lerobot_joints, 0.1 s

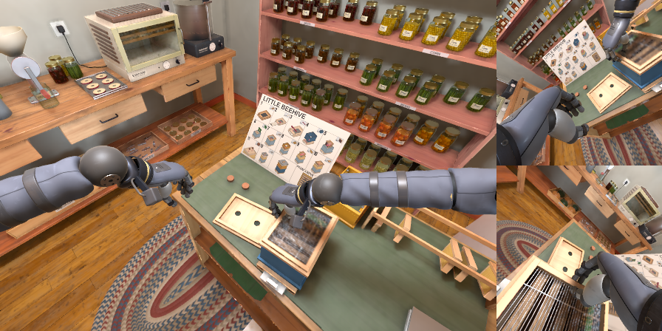R joints 74 51 -107 109 48 -36 34, 489 -152 979, -1 -5 -100, 72 69 -4, 10, tips 15 33 124, 24 56 125, 7 60 126, -11 43 56, -22 41 51. L joints 69 53 -79 115 64 -55 20, 501 128 1099, 0 0 -100, -71 71 0, 24, tips 15 -27 124, 21 -66 125, 4 -66 125, -12 -67 122, -28 -68 109. Torso joints 874. Base. Camera 130 -10 1586, 69 -8 -72, -12 -99 0
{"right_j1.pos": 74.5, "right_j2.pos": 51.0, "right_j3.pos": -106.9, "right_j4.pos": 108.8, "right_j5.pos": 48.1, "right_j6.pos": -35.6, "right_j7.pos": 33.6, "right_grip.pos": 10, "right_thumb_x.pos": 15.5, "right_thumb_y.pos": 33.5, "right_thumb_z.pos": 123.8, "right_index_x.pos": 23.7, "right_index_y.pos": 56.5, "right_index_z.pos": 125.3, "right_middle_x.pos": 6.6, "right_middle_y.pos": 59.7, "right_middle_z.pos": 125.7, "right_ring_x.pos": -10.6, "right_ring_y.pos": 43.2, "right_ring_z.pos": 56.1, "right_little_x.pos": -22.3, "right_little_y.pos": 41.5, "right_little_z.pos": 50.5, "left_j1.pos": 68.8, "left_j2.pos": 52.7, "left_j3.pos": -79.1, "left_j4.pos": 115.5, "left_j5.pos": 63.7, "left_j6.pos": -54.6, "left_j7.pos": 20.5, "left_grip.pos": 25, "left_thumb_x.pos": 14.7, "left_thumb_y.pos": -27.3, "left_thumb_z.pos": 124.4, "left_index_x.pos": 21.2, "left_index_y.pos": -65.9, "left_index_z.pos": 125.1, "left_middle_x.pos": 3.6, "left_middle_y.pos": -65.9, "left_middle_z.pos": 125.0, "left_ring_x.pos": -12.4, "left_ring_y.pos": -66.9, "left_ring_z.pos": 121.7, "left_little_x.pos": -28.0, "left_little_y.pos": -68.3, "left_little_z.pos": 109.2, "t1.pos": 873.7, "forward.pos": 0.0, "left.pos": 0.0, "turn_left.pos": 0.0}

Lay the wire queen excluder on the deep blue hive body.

{"right_j1.pos": 74.6, "right_j2.pos": 50.9, "right_j3.pos": -107.0, "right_j4.pos": 108.8, "right_j5.pos": 48.3, "right_j6.pos": -35.8, "right_j7.pos": 33.5, "right_grip.pos": 0, "right_thumb_x.pos": 15.5, "right_thumb_y.pos": 36.5, "right_thumb_z.pos": 122.8, "right_index_x.pos": 23.2, "right_index_y.pos": 54.5, "right_index_z.pos": 124.8, "right_middle_x.pos": 6.1, "right_middle_y.pos": 56.8, "right_middle_z.pos": 124.7, "right_ring_x.pos": -10.8, "right_ring_y.pos": 43.4, "right_ring_z.pos": 56.0, "right_little_x.pos": -21.9, "right_little_y.pos": 41.5, "right_little_z.pos": 50.4, "left_j1.pos": 68.8, "left_j2.pos": 52.8, "left_j3.pos": -79.1, "left_j4.pos": 115.5, "left_j5.pos": 63.7, "left_j6.pos": -54.6, "left_j7.pos": 20.5, "left_grip.pos": 24, "left_thumb_x.pos": 14.7, "left_thumb_y.pos": -27.6, "left_thumb_z.pos": 124.4, "left_index_x.pos": 21.2, "left_index_y.pos": -65.9, "left_index_z.pos": 125.0, "left_middle_x.pos": 3.7, "left_middle_y.pos": -65.9, "left_middle_z.pos": 125.0, "left_ring_x.pos": -12.4, "left_ring_y.pos": -66.6, "left_ring_z.pos": 121.7, "left_little_x.pos": -27.9, "left_little_y.pos": -67.8, "left_little_z.pos": 109.2, "t1.pos": 873.8, "forward.pos": 0.0, "left.pos": 0.0, "turn_left.pos": 0.0}
